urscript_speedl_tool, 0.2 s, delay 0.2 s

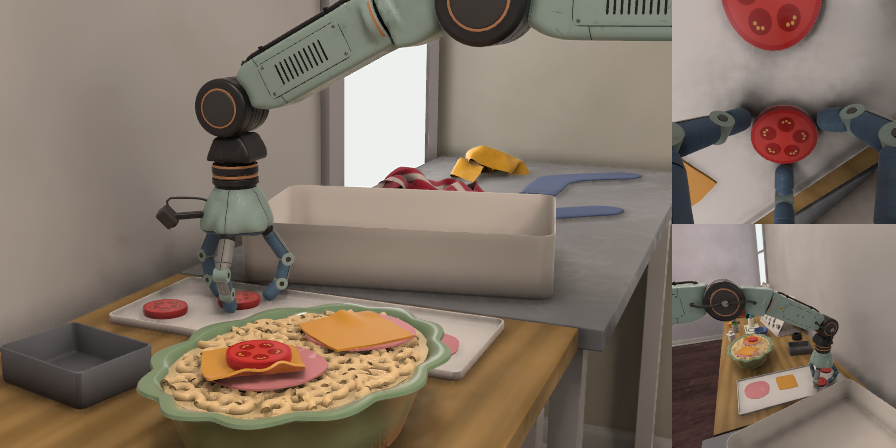R -128 372 1179, 1 100 0, 21 0 98, 62, tips 0 -39 141, 34 20 141, -34 20 141. Base. Camera 385, 0 23 97, 100 0 0

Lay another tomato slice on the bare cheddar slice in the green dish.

speedl(in_tool([0.000, 0.000, 0.011, 0.00, 0.00, 0.00]), a=5)
rq_move(151)
set_thumb([0.000, 0.012, -0.010])
set_index([-0.018, -0.007, -0.009])
set_middle([0.010, -0.007, -0.010])
set_base([0.000, 0.000, 0.00])
